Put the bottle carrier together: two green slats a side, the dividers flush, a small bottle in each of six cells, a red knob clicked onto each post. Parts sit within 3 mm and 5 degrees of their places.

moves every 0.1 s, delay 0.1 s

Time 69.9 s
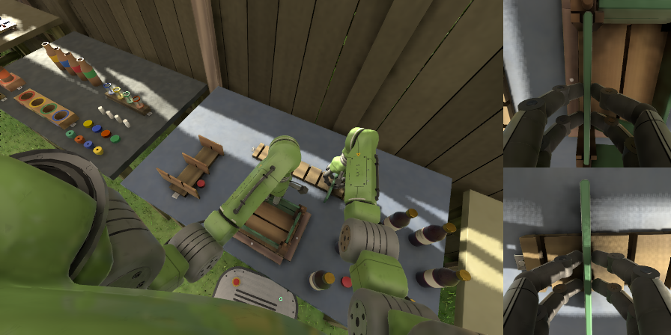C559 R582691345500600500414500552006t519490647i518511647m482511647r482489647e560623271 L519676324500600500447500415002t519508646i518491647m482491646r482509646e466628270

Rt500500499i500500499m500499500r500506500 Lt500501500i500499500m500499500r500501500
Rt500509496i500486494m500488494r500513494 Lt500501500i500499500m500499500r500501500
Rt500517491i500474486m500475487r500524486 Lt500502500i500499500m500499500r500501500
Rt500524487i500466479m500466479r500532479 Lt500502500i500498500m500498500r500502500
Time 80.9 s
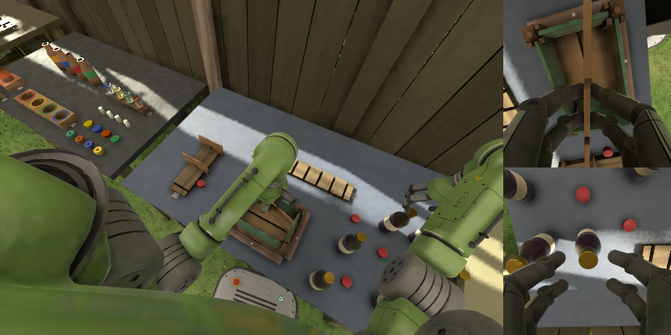C559 R623651302500600500414500551046t519469646i518531647m482530646r482469647e571611249 L511654310500600500427500432000t519507646i518492647m482493647r482508646e457617261

hold
L498505499500502500500
L497512499500503500500
L498519499e497510497
Re500499500 L499524499500499499500e496511496
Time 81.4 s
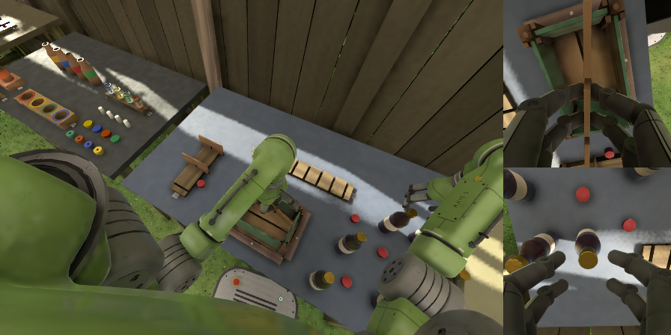C559 R623651302500600500414500551046t519469646i518531647m482530646r482469647e571611249 L511657310500600500425500434000t519507646i518492647m482493647r482508646e457620261

L499531499500492499500
L499535499501485500500
R499500499 L499536499500481500500
L500533499500482499500
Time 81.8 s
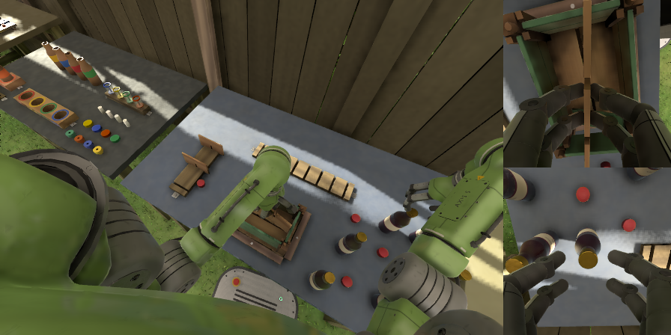C559 R623651302500600500414500551046t519469646i518531647m482530646r482469647e571611249 L511670310500600500435500424000t519507646i518492647m482493647r482508646e455625259

L499526499500488498500
L497521498499495498500
L496515498498499498500i500530481m500531483r500469481
L496511498t500474485i500531480m500532482
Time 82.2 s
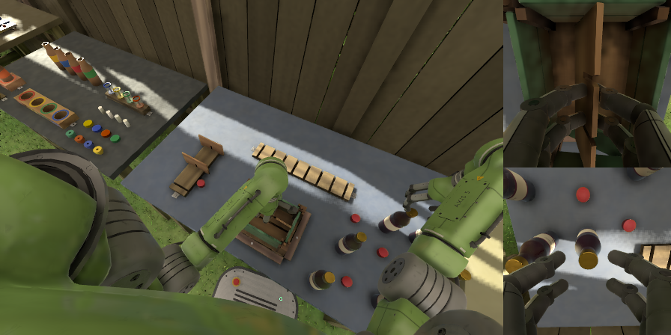C559 R623651302500600500414500551046t519469646i518531647m482530646r482469647e571611249 L511678311502600501446502416000t518510648i518494646m482492645r482509646e454627259

L496511497498500500500
L497512497498500501500
L497515496498499501500
L497517496497499501500
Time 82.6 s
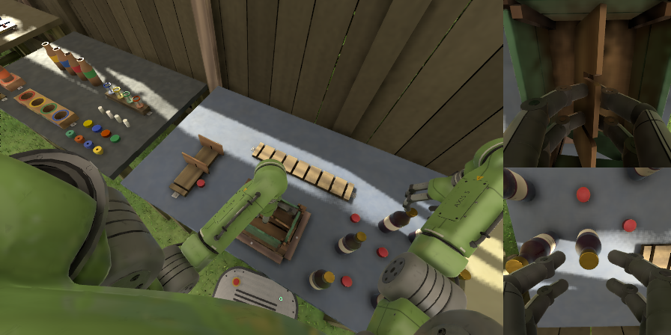C559 R623651302500600500414500551046t519469646i518531647m482530646r482469647e571611250 L511679312501600503446503416000t518510648i518494645m482492645r482509646e454628259

L497518496
L498517496
hold
hold
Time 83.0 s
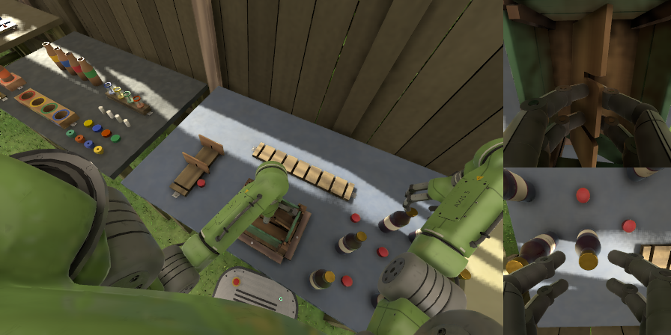C559 R623651302500600500414500551046t519469646i518531647m482530646r482469647e571611250 L512680312502600504445505416001t518512648i518494645m482491646r482509646e454628259

L495506494
L494497494
L495483495
L496469496m500535480
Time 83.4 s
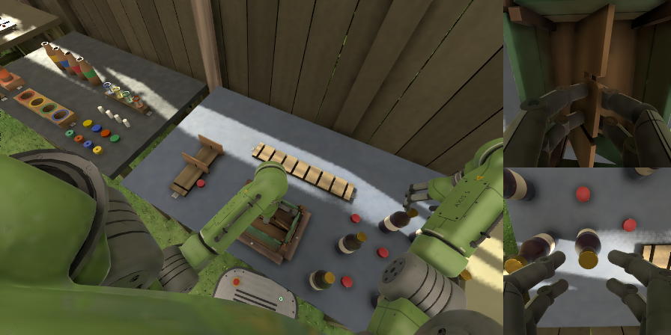C559 R623651302500600500414500551046t519469646i518531647m482530646r482469647e571611249 L511678311501600503445503416000t518511648i518495645m482491646r482508646e453627258

L498459498
L499458499499501500500
L499466500499507500500
L499475500499513501500
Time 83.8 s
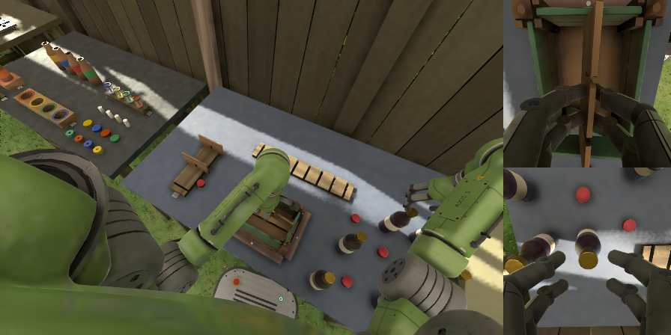C559 R623651302500600500414500551046t519469646i518531647m482530646r482469647e571611249 L511663310501600501445502417000t518509647i518494646m482492647r482508646e455619260

L499481500500516501500t500476486m500534478
L499483500500515500500
R499499499 L499487499500512500500
L499491499500508500500
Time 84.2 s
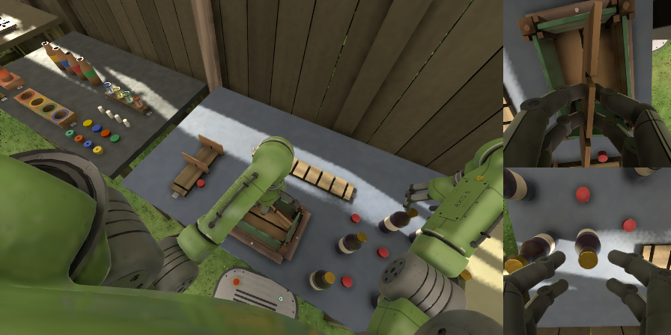C559 R623651302500600500414500551046t519469646i518531647m482530646r482469647e571611249 L511655310501600500429501430000t518509647i518494646m482492647r482508646e456616260

hold
L499498499
hold
hold
Re500499500 L499501500499499500500e503502503
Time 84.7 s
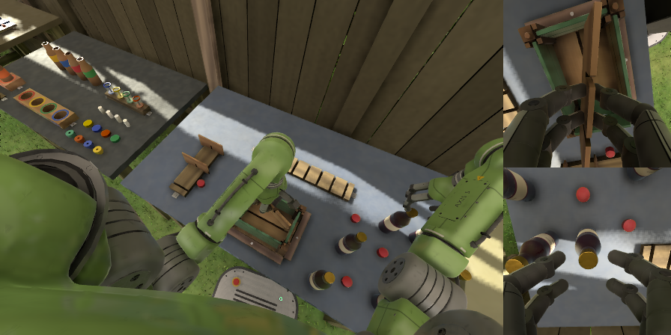C559 R623651302500600500414500551046t519469646i518531647m482530646r482469647e571611249 L511654310501600500425501434000t518509647i518494646m482492647r482508646e456615260

L498502501498497501500e504500504
L498502501497496501500
L498503501497497500500
L498505500498498500500t500477487i500531479m500534477
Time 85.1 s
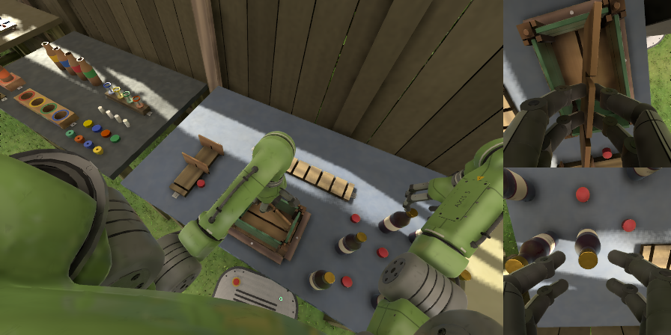C559 R623651302500600500414500551046t519469646i518531647m482530646r482469647e571610249 L510655311500600497428498431000t518509647i518494646m482492647r482508646e457615262

L499508500
L499515499
L499523499500499500500
L499531499501492500500
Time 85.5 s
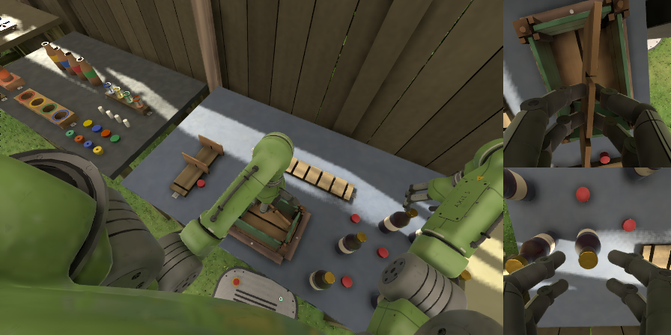C559 R623651302500600500414500551046t519469646i518531647m482530646r482469647e571610249 L510660311499600496429497430000t518509647i518494646m482492646r482508646e457619261

L499536499501485499500
L499537499500481499500
L499534499499482499500
L499527499500488498500
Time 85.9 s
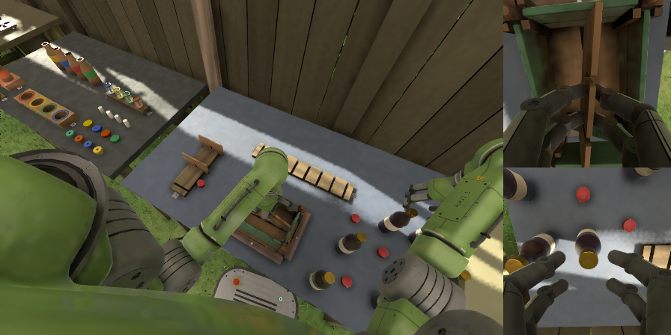C559 R623651302500600500414500551046t519469646i518531647m482530646r482469647e570610249 L510675311501600495444497417000t518509647i518494646m482492646r482508646e456625260

L497521499499495498500t500477488i501532478m501534478r501470482
L494517499t500474485i500529481m500532481r500469481
L492515499498499500500
L493516498498499502500
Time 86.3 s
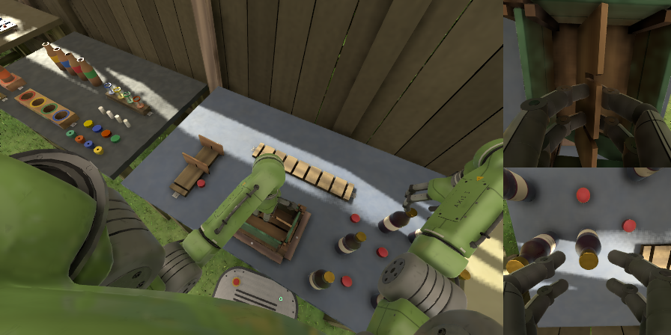C559 R623651302500600500414500551046t519469646i518531647m482530646r482469647e571611250 L511678313504600497450500414000t518511648i518496644m482493644r482509646e455627261

L494518498498499503500
L494522497498499503500
L495525496
L495525496
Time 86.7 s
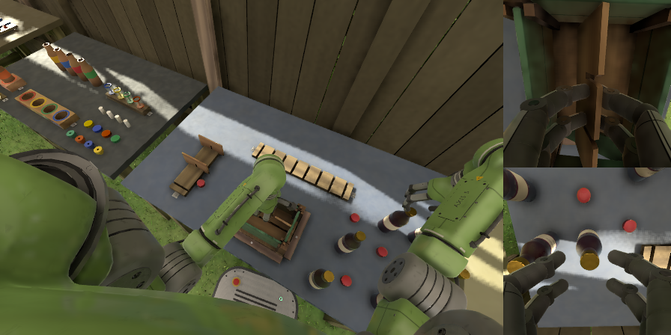C559 R623651302500600500414500551046t519469646i518531647m482530646r482469647e571611250 L511678313503600499450501413000t518512648i518496643m482494644r482510646e455627261

Li500527484m500530483
hold
hold
L495517496
L496510497495500501500
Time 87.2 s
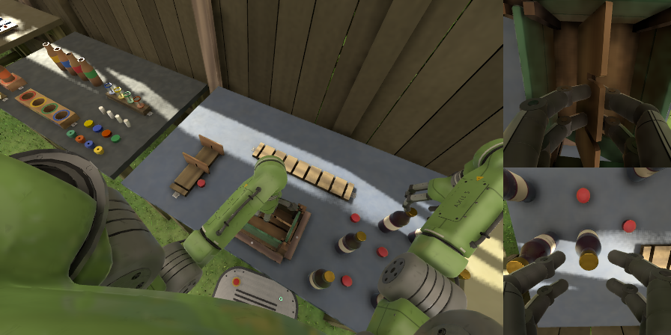C559 R623651302500600500414500551046t519469646i518531647m482530646r482469647e571611250 L512679313503600500450501413000t518512648i518497642m482494643r482511646e456627261

L498503498495500500500
L500496499496501499500
L500492498497503498500
R497499499t500503500i500497500m500498500r500503500 L499490498497505498500
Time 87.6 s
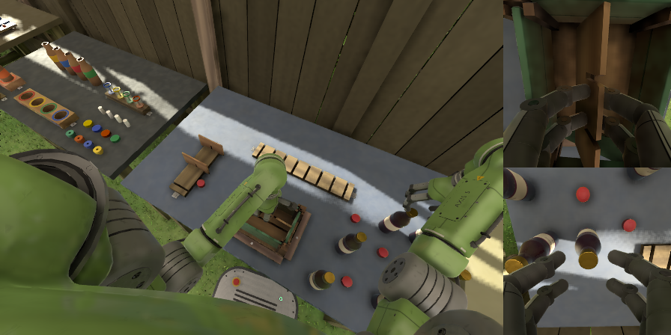C559 R623651302500600500414500551046t519469646i518531647m482530646r482469647e571610249 L512677312503600496448498415000t518511648i518496644m482494644r482510646e456625260

R488499499t500508500i500491500m500492500r500509500 L497490497497506498500
R476501501t500512500i500488500m500489500r500513500 L497490498497506497500
R465502503t500511500i500488500m500489500r500512500 L497490499498507497500
R457504504t500506498i500491497m500492498r500509497 L497489499498508498500
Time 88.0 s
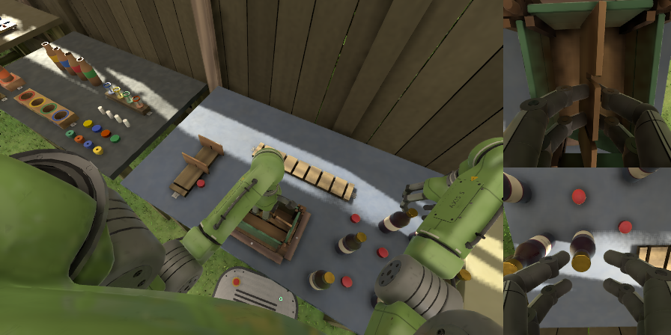C559 R616651302500600500414500551029t519478647i518523647m482523646r482478647e566612247 L511674311506600492441497419000t518511647i518496644m482495644r482510646e456624261

R450504505t500501500i500498500m500499500r500502500 L498484499499509499500
R445505506t500502500i500497499m500497500r500504499 L498478498499510500500
R442505506t500510497i500486495m500487495r500514495 L499470498500508500500i500528483m500530482
R442505506t500500501i500500501m500500501r500500501 L499466498500505500500
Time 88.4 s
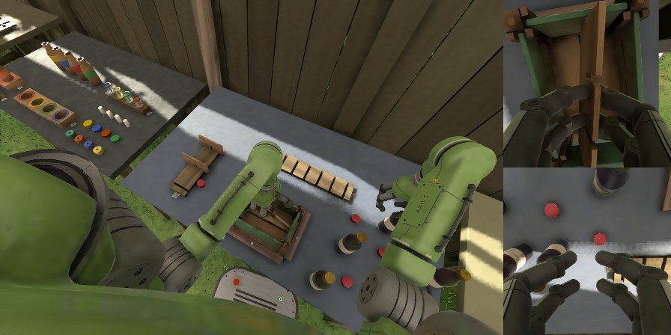C559 R599653305501600500414500551020t519482646i518517646m482519646r482483646e559615243 L511668311506599490432497427000t518511647i518496644m482495644r482510646e457621261

R442505506t500503499i500495499m500495499r500505499 L499470499
R443505506t500495502i500507503m500506503r500492503e486502490 L498478500500501500500e503489503
R442505506e488500492 L494488505e503497504
R442505506e490500495 L488496512499499501500e503500505
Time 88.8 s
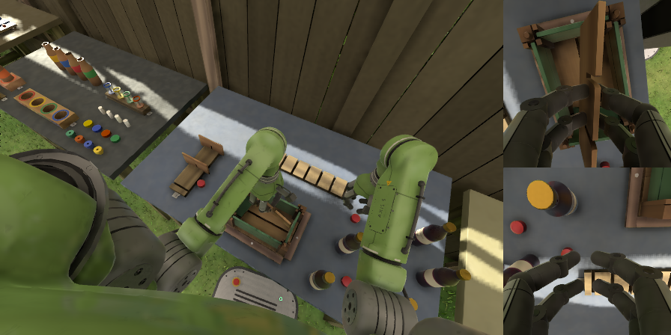C559 R573656309501600500414501551013t519485646i518513645m482514646r482487646e551617238 L510656311506599490428497430000t518511647i518496644m482495645r482510646e458615263

R443506506e491502498 L478500523499497501500
R443505506 L469500532499496501500t500474486m500530481
R443505506e492503505 L462500536499496502500
R442504506e491502508 L458499536499495502500
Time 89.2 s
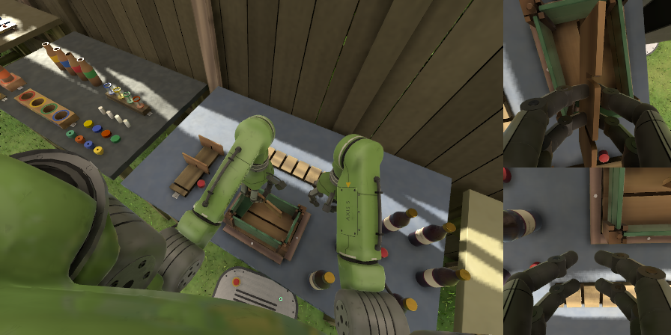C559 R549658312501600500414501551018t519483646i518516646m482517646r482483647e547618239 L501656322505599488431495427000t518511648i518496644m482495644r482510646e459614267

R443504506 L456499534499495502500
R442505506 L454500532499495502500
R443504506 L452500528499495502500
R443504506 L450500524499495502500
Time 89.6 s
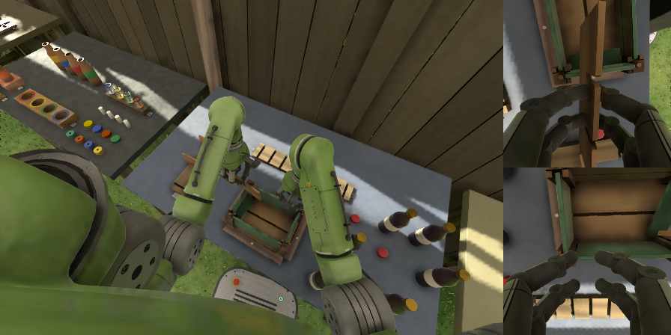C559 R526660315501600500414501551018t519483646i518516646m482517646r482483647e542620244 L483656336504599486437491423000t518511648i518496644m482495644r482510646e459612274

R443504506 L448499520499496502500
R444504506 L447499516499496502500
R448504506 L446499511499495502500i500528482m500531480
R454503505 L445500506499495502500
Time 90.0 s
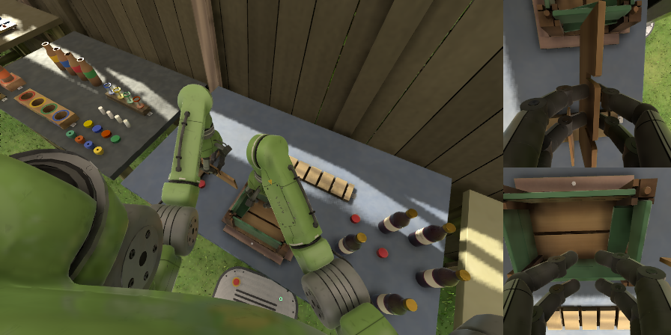C559 R503662318501600500414501551018t519483646i518516646m482517646r482483647e534622252 L462656345503599484442488419000t518511648i518496644m482495644r482510646e455610280

R462502504 L445502502499495502500
R470501503 L446506499499496502500
R483500501 L452517497498496502500e488509506
Re498497502 L459530497498497502500e489514505
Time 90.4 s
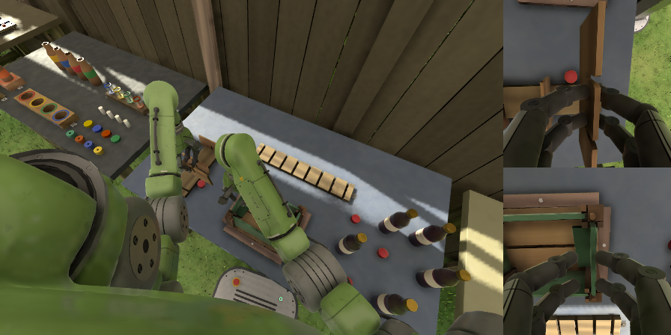C559 R488663320501600500414501551018t519483646i518516646m482517646r482483647e528621257 L439658346503598482448486416000t518511648i518496644m482495644r482510646e450611283

Re501496500 L472540497499498502500e493520502
L483543498
R501500499 L493537498
L498525499501500501500
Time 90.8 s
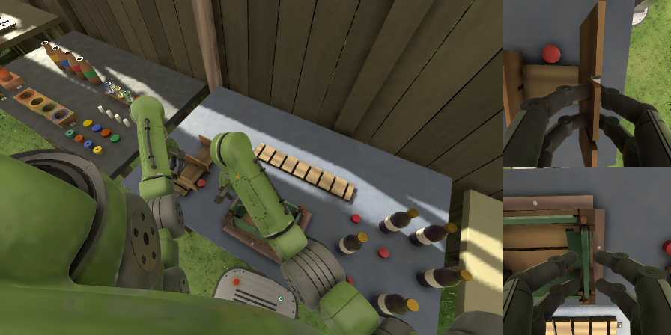C559 R488662320500600500414500551018t519483646i518516646m482517646r482483647e528620257 L428673346502598480450483415000t518511648i518496644m482495644r482510646e448618284

L501513499
hold
hold
hold
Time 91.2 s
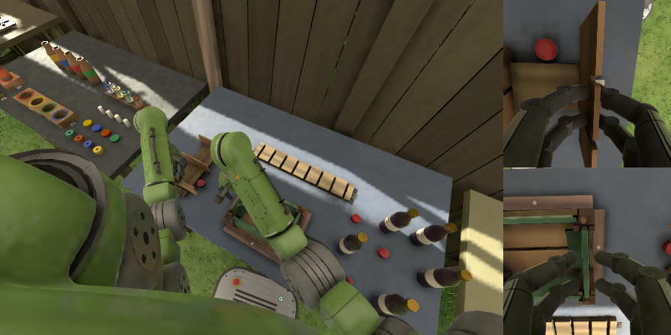C559 R488663320500600500414500551018t519483646i518516646m482517646r482483647e528620257 L428678346502598480450484415000t518511648i518496644m482495644r482510646e448620284

hold
hold
R502500499 L502499499
R503500499
hold
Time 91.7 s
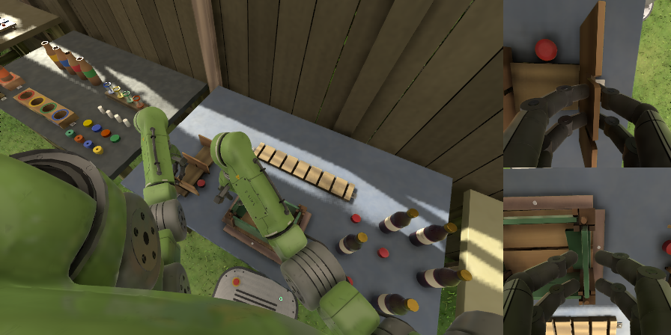C559 R488663320500600500414500551018t519483646i518516646m482517646r482483647e528620257 L428678346502598480450484415000t518511648i518496644m482495644r482510646e448620284

Lt500475487i500529482m500532479
hold
hold
R502504501499500501500 L501499499499500501500
R504509504497500502500 L501500500498500501500
